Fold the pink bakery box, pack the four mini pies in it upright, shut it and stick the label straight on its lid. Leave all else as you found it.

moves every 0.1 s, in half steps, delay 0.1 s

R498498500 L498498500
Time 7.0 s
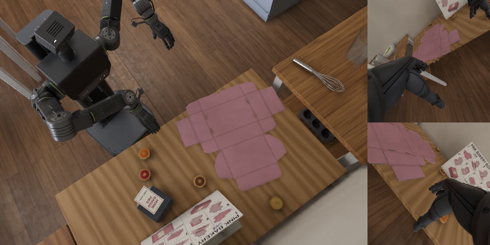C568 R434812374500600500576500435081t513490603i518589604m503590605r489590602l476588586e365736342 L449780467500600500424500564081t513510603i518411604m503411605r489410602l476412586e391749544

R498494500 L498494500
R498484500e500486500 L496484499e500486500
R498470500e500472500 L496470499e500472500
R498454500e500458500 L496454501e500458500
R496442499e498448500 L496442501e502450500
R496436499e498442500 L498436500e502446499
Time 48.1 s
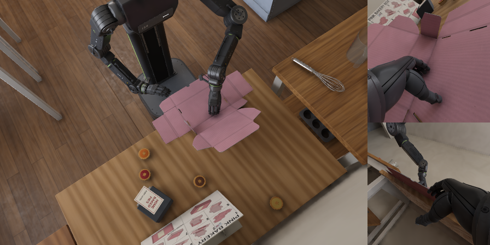C568 R447850433584541465538409485066t512500605i518578606m503579605r489579602l477579590e359804483 L509833404500600499512501599067t512501605i518421605m503422605r490421602l477421590e540774495

Lm501496502
R520494486 Lt502496500
R555484466
R573462457501498504500 Lt502496500
R561436469505496515500 L500520502m502496501
R542416479509494525500r500501500
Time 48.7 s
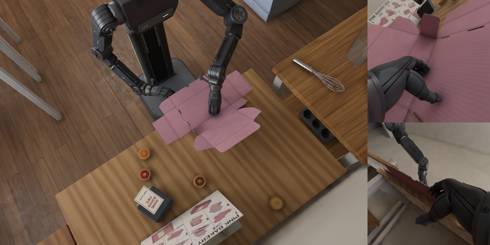C568 R456845428584543466540410484066t512500605i518578606m503578605r490577603l477579590e361805479 L510833404500600498512502599066t513499604i518421605m503421606r490421602l477421590e540774495

R536408479511492531500
R537416472514492536500r500503499
R538432468515494540500r500504499
R537450465515498542500r500504499l499504498 Lt500498501m502498501
R535466463514500544500r500503499l499506498 Lm502499501
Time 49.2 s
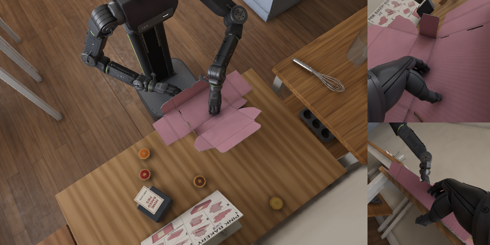C568 R463830423570567476563426477066t513500605i518578606m503579605r490579602l478576591e351801463 L510833403500600499512501599066t514498604i518421605m503420605r490421602l477421590e540774495

R531476464514504544500 Lt499499501
R526484467514510544500
R522490474515516542500r499502500l498506498 Lm502500501
R521494478515520540500 Lt499500500
R521498478517522541500r498503501l498503499 Lt500494500i500504500m501502500
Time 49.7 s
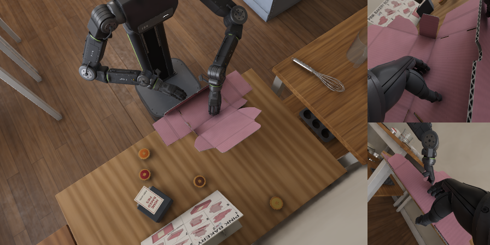C568 R468826417545587480580451464066t512500605i518578606m503579605r491578601l477582589e356798443 L509833403500600499512501599066t513499605i518421605m503420605r490421602l477421590e540774494

R523500479520522539500l500499500 Lt500487500i499507501m500504500
R502502490513518525500l500497501 Lt500482500i499509501m500506500
R466500506501510502500r497504500l501497501 Lt500486500i500506500
R428508518490504481500 Lt500490500i500504500m501504500
R407522522482500469500 Lt500493500i500502500m501502500
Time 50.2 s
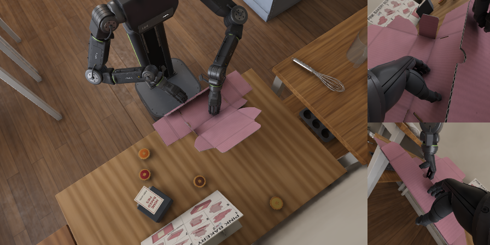C568 R464826416532593481580463453066t512500605i518578606m503579605r489580602l477580589e357799443 L509833403500600500512500599063t513498605i517425606m503422605r490421602l477421590e540774494

R403534511479498464500 Lt500495500i500501500
R406540491480496463500r499501500 Lt500497500i500499500
R403540467482496469500 Lt500498500m500500501
R400536452r500499500 Lt500499500
R414526454494498492500r501498500 Li501498500
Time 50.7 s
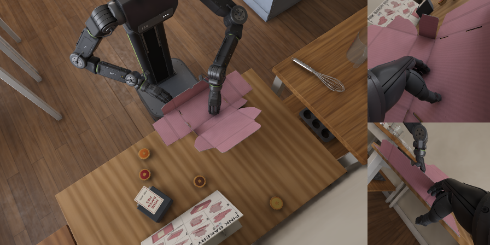C568 R445831414553580471569439461066t513500605i518578606m503579605r488581602l477580590e340792463 L509833404500600499512501599063t512498604i517424605m503422605r490421602l477421590e540774495

R448516467r502498500
Lt500500501
R495504495
hold
Li500499500
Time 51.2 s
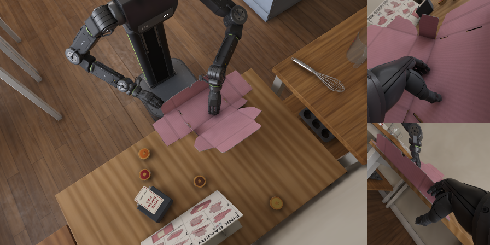C568 R438833410554579470569438462066t513500605i518578606m503579605r490580602l477580590e337789465 L509833403500600500512500599064t512499605i518423606m503423605r490421602l477421590e540774494

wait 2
R502502500 Lt501499500
Lt501498500i500501500
Lt501497500
Lt501498500
hold
Lt500499500
Li499500500
R503500497
R511496480503492505500
R518488459506482512500 Lt501500500
R527478445510476521500 Li501500500
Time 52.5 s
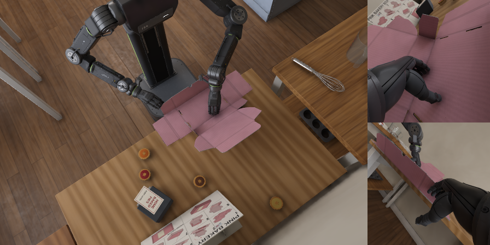C568 R439833408554579472570439463066t513500605i518578606m503579605r490579602l477580590e337788457 L509833403500600499512501599064t512499604i517422605m503422605r490421602l477421590e540774494

R531470444513474525500
R536466451512476529500
R539464456510482529500 Li500499500
R550466470508488528500
R562466490507494524500e558466419
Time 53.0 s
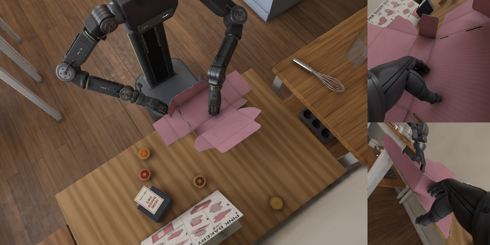C568 R446828398542590486585456472065t513500605i518578606m504578605r490579602l477580590e342769421 L509833403500600499512501599064t512499604i517423605m503423605r490421602l477421590e540774495

R569474520505500515500e553510459
R568484544503506505500e545546492
R559498563499510496500i500503499
R546508574498512491500
R531522581496516491500
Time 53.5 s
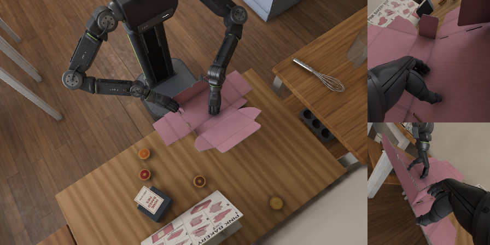C568 R459824404535593487587463469066t513500605i517577605m503579605r490579602l477580590e351777418 L509833403500600499512501599064t512500604i517423605m503423605r490421602l477421590e540774495

R517526580496518491500i500502500
R509496551499512498500
R508454518501502504500
R512420491504492511500i501500500
R513412480505488513500i501499500 L501514506
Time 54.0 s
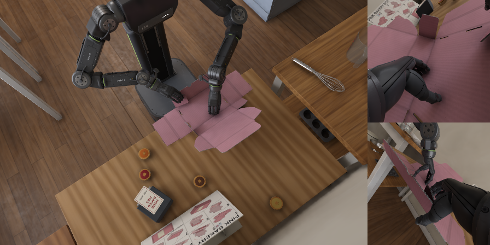C568 R463822415536592483584460462067t513500605i517580605m503579605r490579602l477580590e353783423 L509833403500600499512501599064t512499604i517423605m503423605r490421602l477421590e540774495

R510434484 L500482510494498499500
R509464490503494507500i500499500 L501444521488496499500
R534486485504494511500 L515418542480492499500
R568492473504490517500 L534414567477492501500t500501500m500499500
R600492459507486524500 L553436590477492501500
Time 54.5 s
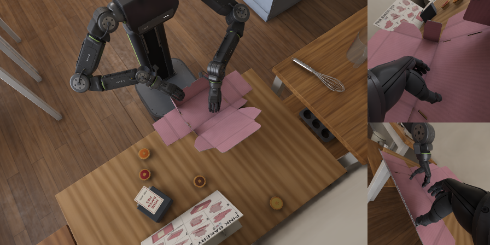C568 R467812411530595489589468467066t513500605i518579605m503579605r490579602l477580590e360779413 L510824407501600492509508599065t513499604i517422605m503422606r490421602l477421590e545772504

R612494452508484527500e640486438 L567458600477492501500
R604516456508482528500 L574472605477492501500
R587544463506484528500 L574476607478492499500e523454639
R562576473506484528500 L573474609480492499500
R537596482506486526500 L571476611480492499500
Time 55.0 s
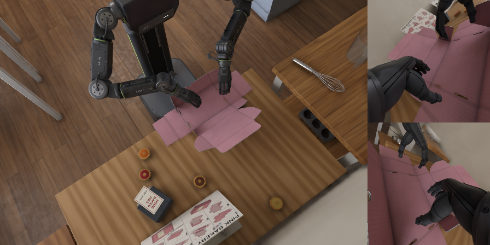C568 R487817402510599497597489476066t513500605i518579605m503579605r490579602l477580590e387777404 L525815427502597475503525597066t513500604i517422605m503421606r490421602l477421590e552765533

R518590492504488519500 L562484613477492501500
R505570497 L549496616477492501500
R498550500 L521514614480494499500
R496538499 L492532607482494500500
R496530499 L471546600484496500500
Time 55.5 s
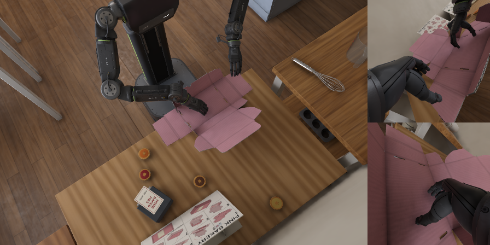C568 R491832400500600500599500483066t513500605i518579605m503579605r490579602l477580590e393780406 L537814450503591460498540591066t513500604i517422605m503421605r490421602l477421590e549754558

L461554598484494500500e463500563
R496520499 L455560590482494500500e463510555
L441564570480494499500e452542548
L427568541477494501500e437580541
Rm500501501 L420562490477494501500e418624524
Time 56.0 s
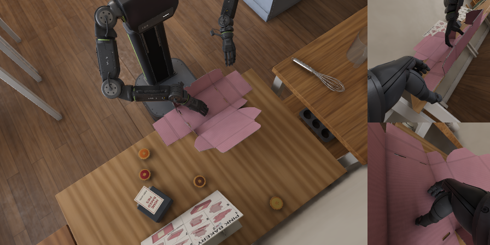C568 R491833400500600499599500483067t512499604i518579605m503578604r490579602l477580590e394780406 L528826468506585448494553585066t513500604i517422605m503421605r490421602l477421590e539760570

Rt500502500m500502502 L425552450482494500500e416636501
Ri500500501 L449530447488496499500e439600488
L473512467e470550489
Rt503503501 Lm502498500e491516494
Rm501503502 L494504492m504497500
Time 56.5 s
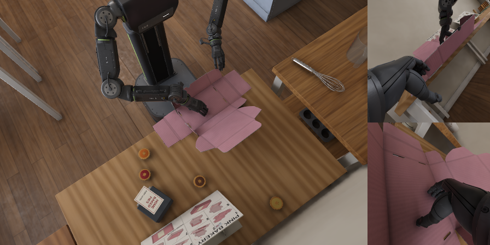C568 R491833400501600499598499483066t510498604i517578606m503577605r490579602l477580590e393781406 L517833462508578438490562578064t513500604i517422605m500424605r489421602l477421590e528778571

Rt504504501m501504502 Lm505496500
Rt505504501
R495520503503500503500 L494500488506502499500i500499500m506495501
Rt506505501i500502499m502505501 L488498483512502501500m507494501
Rt507505501 L492490472520510501500
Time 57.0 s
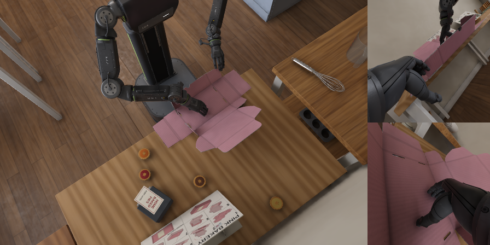C568 R491833400501600498598498483067t510498604i518578606m502577605r490579602l477580590e393781406 L517833462508578439489562578065t513500604i517422605m500424605r489421602l477421590e528779570

Ri500500499m503506502 L506478464528520502500m507495501
Rt508506501m502507502 L523464454533524501500m505497500
L530456451534524502500m503498500
Rm501507501 L517456444531516501500m500499500
Rt508506500 L498458438527510500500
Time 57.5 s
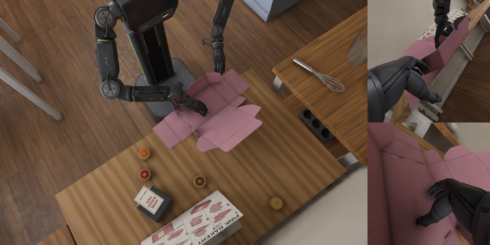C568 R490833399501600499598499483066t511499604i518578605m504577605r490579602l477580590e393781406 L518828453501589455499545589067t513500604i518421605m508419606r489421602l477421590e544769556

Rm501508501 L469466437518502500500m498500499
R499520504t508507501 L445476444510498500500
L430494457500492500500m498501499
Rm501509501 L420508471494488501500m498501500
L416524489490484500500m498502500
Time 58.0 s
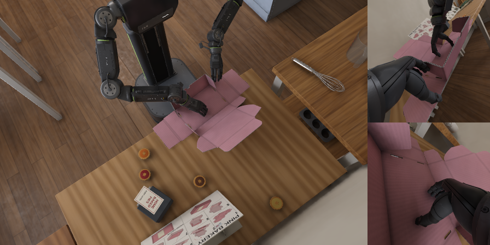C568 R490833399501600499598499483066t513499604i518578605m504577605r490579602l477580590e393781406 L509823442501593463499537593066t513500604i517422606m505420605r489421602l477421590e544776543

L419534504490482500500
Rm500510501 L461528499492484500500i501499499
Rt506507501 L526508477e496508491
Rm500511501 L586490464498500500500e538458486
L620482468502510499500i501500500
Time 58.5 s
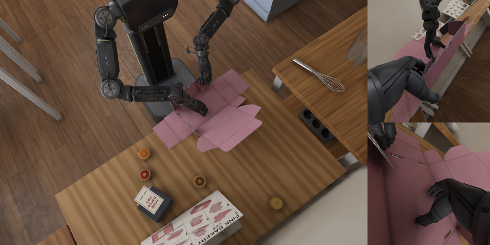C568 R490833399501600499599499483065t513500604i518578605m504578605r490579602l477580590e393780406 L502827440505591458489542590066t513500604i518421605m504422605r489421602l477421590e539785542

L631482491506520499500
L634486515510526500500
Rm500512501 L633492520510528500500i499501500
L631496510510528500500
L621500493510526500500
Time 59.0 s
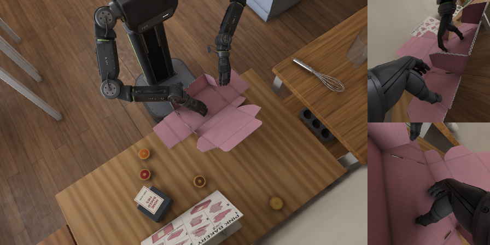C568 R490833399501600499599499483065t513500605i518578605m503577605r490579602l477580590e393780406 L528825439500593463504537593066t513500604i518421605m504422605r489421602l477421590e551763543

Rm500512501 L607500480508522500500
L598498473506518499500
Rm500513501 L594500464507518497500e525396383
L599504445509522496500e509416356
L596510422513528497500e489454342
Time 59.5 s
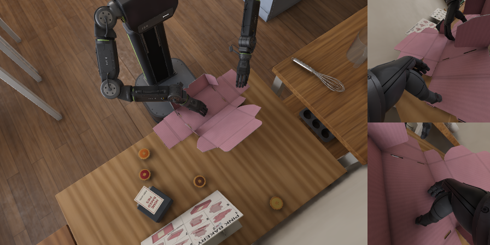C568 R490833399501600499599499483065t513500605i518578605m503577605r490579602l477580590e393780406 L549825434494595468520533592066t513500604i517422605m504422605r489421602l477421590e558743522

Rm500514500 L583514398515530497500e471502331
L553516395515528497500e460536353
L503514423509518498500e469532411
Rm500514500 L461506462e491516477
L442492509498502500500e515498540
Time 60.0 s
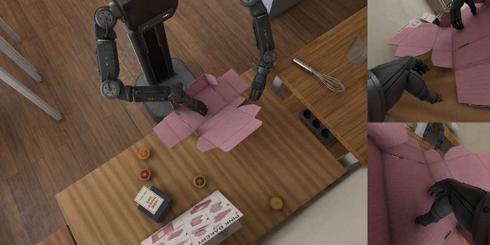C568 R490833399501600499599499483066t513500605i518578605m504578605r490579602l477580590e393780406 L561827416490597477538525589066t513500604i517422605m504422605r489421602l477421590e552745497

Rt505507501 L446480531496500501500e523492569
L465482529i501500501e517492551
L482492516
Rm500510500 L493500504
hold
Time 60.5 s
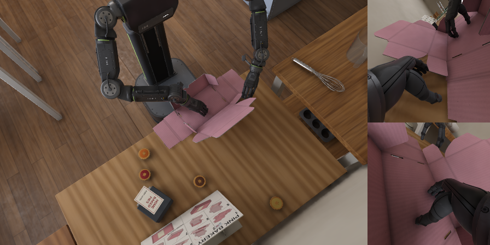C568 R490833400501600499599499483068t513500605i518578605m503581605r490579602l477580590e393780406 L553825419490596475537527589066t513500604i517422605m504422605r489421602l477421590e555743506

Rt505507500m500509500 Li502500500
Rm500508500
Rm500507501 Le499498494
Le498488483
Rm500506501 Le495478476
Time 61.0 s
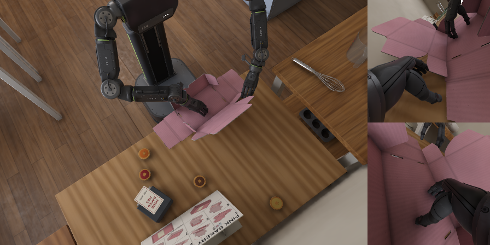C568 R490833400501600499599499483068t513499604i518578605m503582605r490579602l477580590e393781406 L553825420490596475537527589066t513500604i518422605m504422605r489421602l477421590e555742505

Le493472468
Rt505508501m500505501 L491500504498500500500
L469496519498500501500
Rm500504501 L444492528496500501500
Rm500504502 L424488526
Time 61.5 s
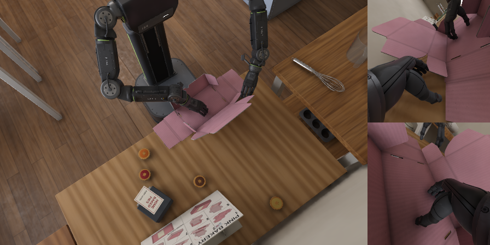C568 R491833399501600499599499483068t513499604i518578605m503581605r490579602l477580590e393780406 L550824421489596474537528589066t513500604i518422605m504422605r489421602l477421590e555738506

Rm500503502 L418488510i501499500
Rt505509502 L416492491502496500500
Rm501502502 L422498474504486499500
L429502459507474497500
Rt503505501m501504501 L441504452509466498500
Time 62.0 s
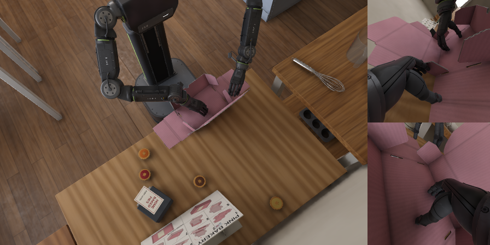C568 R491833400501600499599499483067t513500605i518578605m503581606r490579602l477580590e393780406 L533822421491596474533528590066t513500604i518422606m504422605r489421602l477421590e556742509

R497522503t501507501i500497501m500501500 L453508446511460498500
Rt500513500i500493501m500498500 L463512446511458498500
Rt500520500i500490501m500495500 L474516453506456499500
Rt501521499i500491500 L480518461504456499500
Rt501519500i500493500 L487518468500456500500i499499499
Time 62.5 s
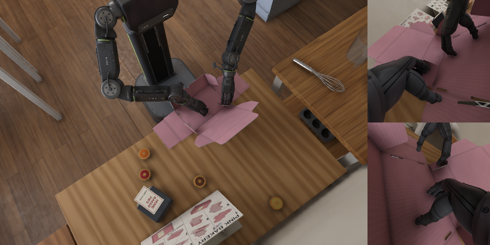C568 R491833400501600500598499483065t512500605i518575606m503580605r490579602l477580590e394780406 L524825411499598479505521598066t513500604i519422606m504422605r489421602l477421590e552754504

Rt501515500i500495500m501496500 L491506475498460500500
Rt501510500i500499500 L496480489498474500500e496506491
Rt501507500i500501500m501497500 L498452501i500498500e508478502
Rt501505500 L500434510e516460512
Rt501503500i500502500 L502434511502504500500
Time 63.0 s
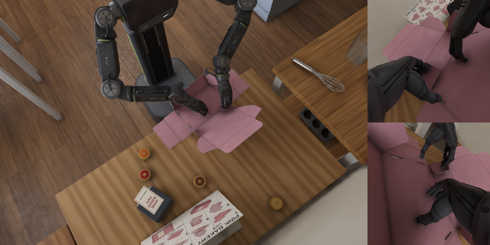C568 R491833400500600500598500483062t512502605i517574605m503579605r490579602l477580590e394780406 L523821408503598479485521597066t513500604i518421605m504422605r489421602l477421590e552756502

Rt501502500i500503500 L506448501504518499500
Rt501501500 L510462492507532497500i500501500
Ri500504500 L511470486509542498500
Rm500499500 L512472484509544498500
Rt501500500 L513470487509544498500
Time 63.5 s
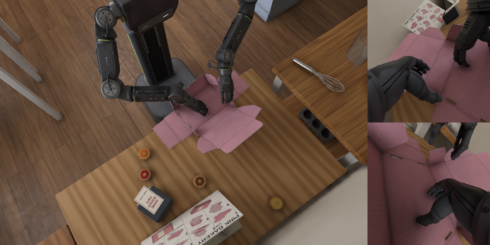C568 R491833400501600500598499483062t512502604i517573605m503579605r490579602l477580590e393780406 L524812408501599483503517598066t513500604i518421605m504422605r489421602l477421590e554744501

Rt501500501e499506504 L516472491509542498500e493414470
L520474501509542498500e492434480
Rm500500501 L521478509509542498500e498464500
L518484519507542497500e505504513
L513492525509544498500
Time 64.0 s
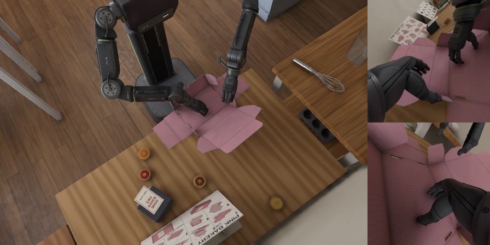C568 R491833400500600500599500483062t512502605i517573605m503578605r490579602l477580590e394780406 L528807408499599489534511594066t513500604i518421605m504422605r489421602l477421590e553733499

L510498529509544498500
L509500531508546500500
L512500529508544500500
Ri500504500 L508502527506540499500
Rt501500500 L505502515504526499500
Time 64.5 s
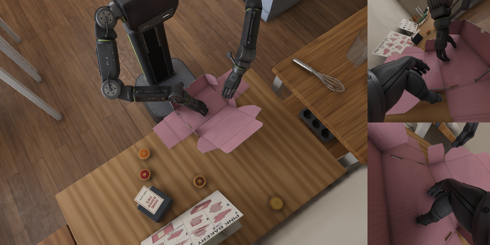C568 R491833400500600500598500483063t512501605i517576605m503578605r490579602l477580590e394780406 L530806414497600495562505578066t513500604i518421605m504422605r489421602l477421590e554740502

hold
L500500502
hold
hold
hold
hold
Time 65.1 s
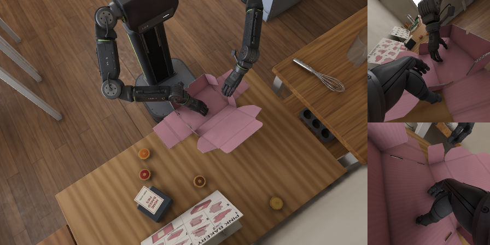C568 R491833400500600500598500483064t512501605i517577605m503578605r490579602l477580590e394780406 L531806416498600497568504573066t513500604i518421605m504422605r489421602l477421590e554741503

L499500498
L499500496
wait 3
L499520496t500498500i500503500m500502500r500502500l500502501
L501538496t500494500i500507500m500505500r500505500l500505502
L501554494m500505500r500505500e492524482
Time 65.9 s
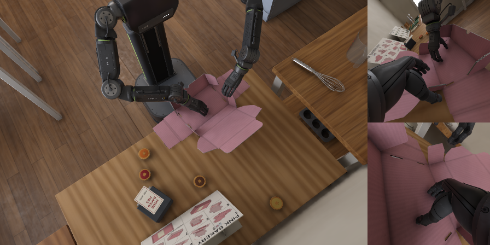C568 R491833400500600500598500483064t512501605i517577605m503578605r490579602l477580590e394780406 L531807415498600497568504573064t513499604i518423605m504423605r489422602l477422591e554743501

L501556494t500494500i500507500m500505500r500505500l500505501
L501558494t500495500i500506500m500505500r500505500l500504500
L501554494t500495500i500506500m500505500r500505500l500503500
L501538496t500495500i500505500m500505500r500505500l500503500
Lt500495500i500505500m500505500r500505500l500504500
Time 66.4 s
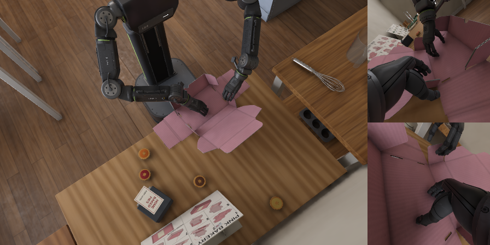C568 R491833400500600500598500483064t512501605i517577605m503578605r490579602l477580590e394780406 L531819414497600497568504573046t513490604i518433605m504431605r490430602l477429592e552749498

Lt500496500i500505500m500505500r500505500
L498502500t500496500i500504500m500505500r500505500l500503500
Lt500496500i500504500m500505500r500505500l500503500
Lt500496500i500504500m500504500r500505500l500503500
Lt500496500i500504500m500504500r500505500l500503500
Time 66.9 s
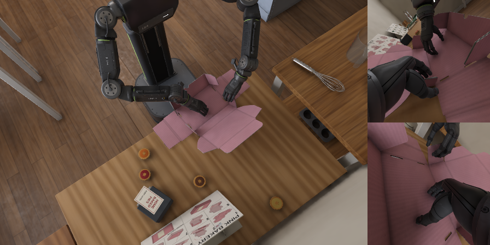C568 R491833400500600500598500483064t512501605i517577605m503578605r490579602l477580590e394780406 L532821414498600497568504573033t513484604i518440605m504439605r490438602l477435592e552749498

Lt500496500i500504500m500504500r500505500l500503500
Lt500496500i500504500m500504500r500505500l500504500
Lt500496500i500504500m500504500r500505500
Lt500496500i500504500m500504500r500505500l500504500
Lt500496500i500504500m500504500r500505500l500505500
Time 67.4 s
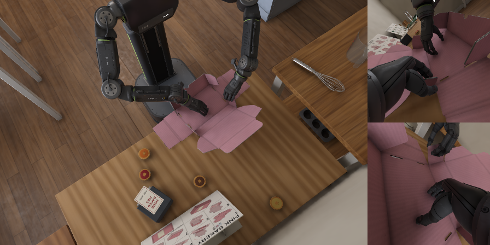C568 R491833400500600500598499483064t512501605i517577605m503578605r490579602l477580590e394780406 L531821414498600497568504573021t513479604i518446605m504445605r490446602l477440592e552749498

Lt500496500i500504500m500504500r500505500
Lt499496500i500504500m500504500r500505500l500505500
Lt499496500i500504500m500504500r500505500l500506500
L498500500t500495500i500504500m500505500l500506500
L485506503499492498500t500500499i500504500m500505500r500500499l500506500
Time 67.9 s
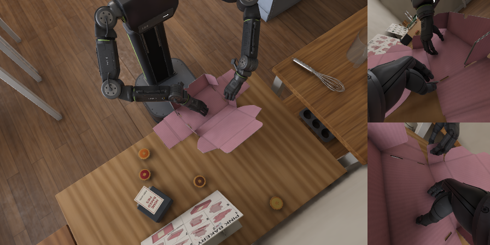C568 R491833400500600500598500483064t512501605i517577605m503578605r490579602l477580590e394780406 L531821414498600497568504573010t512474605i518452605m504451605r489452603l477448592e552749498

L468514505496486493500t500500499i500505500m500505500r500500499l500506500
L457522507494480492500i500505500m500505500l500501499
L454526506494480492500t502489497i500503498m500501499r500501500l500503499
L458530505494480492500t504472490i499510494m500504497r500503499
L461534501494480492500t506461480i499516490m500507495r501505498
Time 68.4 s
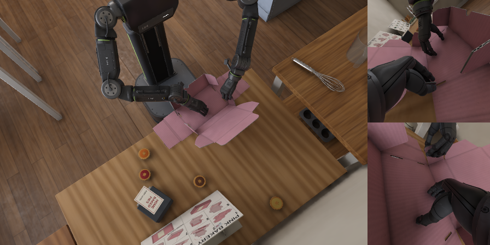C568 R491833400500600500598500483064t512501605i517577605m503578605r490579602l477580590e394780406 L525824415503600493560503580002t512472604i517459604m504457605r489452602l477451592e552745498

L465540502493480494500t507463477i499515490m500509494r501506498l501505499e488478464
L469544501493480494500t507465478i499518489m501511494e493520488
L477546501495486497500i499520488e494548499
L485544501l499503499e496550507
L491532502i499522487e496532501
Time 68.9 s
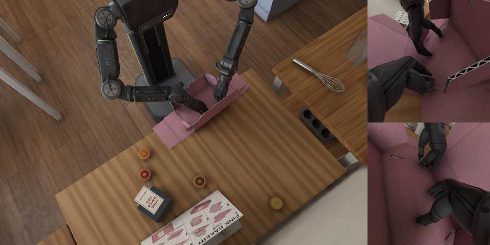C568 R491833400500600500598500483064t512501605i517577605m503578605r490579602l477580590e394780406 L519832415509599489550505586000t511467603i517458604m502457603r490455601l478455591e550747494

Li499519489l498501500e498518501
Lt507465477m502508496l500501500
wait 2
L495522503
L495526503
L495528503
L497530503
hold
